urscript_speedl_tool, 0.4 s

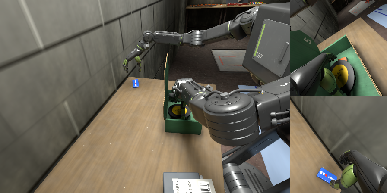R -104 443 959, -1 100 -2, -100 -1 -9, 64, tips 15 8 124, 21 87 125, 4 87 125, -12 87 122, -28 89 109. L 141 520 629, -1 100 0, 0 0 -100, 96, tips 15 23 117, 21 -117 117, 4 -117 119, -13 -118 115, -28 -113 96. Base. Camera 1356, -4 56 83, 100 6 0

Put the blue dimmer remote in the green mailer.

speedl(in_tool([0.000, 0.000, 0.000, 0.00, 0.00, 0.00]), a=5) # right
rq_move(84) # right
set_thumb([0.000, 0.000, 0.000]) # right
set_index([0.000, 0.000, 0.000]) # right
set_middle([0.000, 0.000, 0.000]) # right
set_ring([0.000, 0.000, 0.000]) # right
set_little([0.000, 0.000, 0.000]) # right
speedl(in_tool([-0.001, -0.001, -0.009, 0.00, 0.00, 0.00]), a=5) # left
rq_move(0) # left
set_thumb([0.000, 0.000, 0.000]) # left
set_index([0.000, 0.000, 0.000]) # left
set_middle([0.000, 0.000, 0.000]) # left
set_ring([0.000, 0.000, 0.000]) # left
set_little([0.000, 0.000, 0.000]) # left
set_base([0.000, 0.000, 0.000])
